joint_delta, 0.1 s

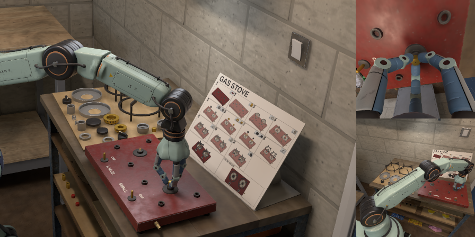R joints 44 58 44 6 73 -4, 479 -473 81, 0 0 -100, 76 -66 0, 10, tips 0 -13 146, 12 6 146, -11 7 146. Torso joints 273. Base. Camera -149 -1677 988, 42 79 -46, 90 -44 7

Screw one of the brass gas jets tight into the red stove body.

R501503495501503767490t500511495i484494491m513493493 B500500500
